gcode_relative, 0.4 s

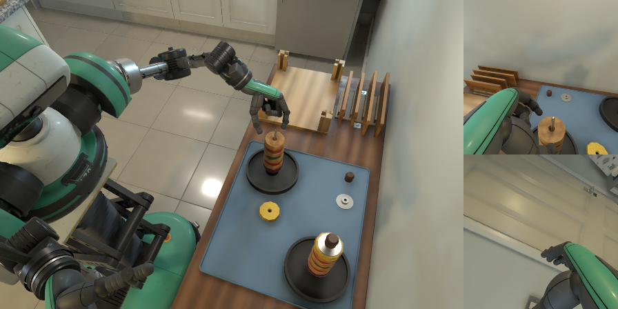R 504 -248 461, 93 32 17, 34 -93 -11, 96, tips 15 -12 123, 21 106 124, 4 106 125, -13 107 122, -28 104 102. L 521 287 199, 29 -48 -83, -85 -53 1, 33, tips 15 -14 124, 16 -78 125, 6 -45 64, -10 -42 58, -22 -41 52. Base. Camera 641 -253 855, -24 53 -82, 94 34 -6

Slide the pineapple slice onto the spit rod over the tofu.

T2 G91 G1 X8.6 Y-74.6 Z11.1 A3.4 B2.5 C13.0 S44.5
T2 M100 (thumb) -0.1 4.8 0.0
T2 M100 (index) 0.0 -6.3 0.2
T2 M100 (middle) 0.0 0.6 7.0
T2 M100 (ring) 0.1 2.2 5.8
T2 M100 (little) -0.8 1.1 4.8
